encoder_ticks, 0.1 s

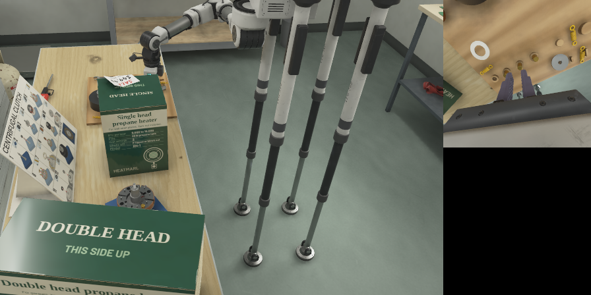R joints 86 85 -104 124 -102 82 52, 594 -152 80, -1 0 -100, -20 -98 0, 18. Torso joints 677. Base. Camera 556 1378 1035, -14 -76 -64, -99 13 6
3022,3010,864,3458,887,2978,2635,18,677,0,0,2048

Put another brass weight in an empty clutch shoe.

3028,3002,846,3447,870,2966,2632,18,677,0,0,2048
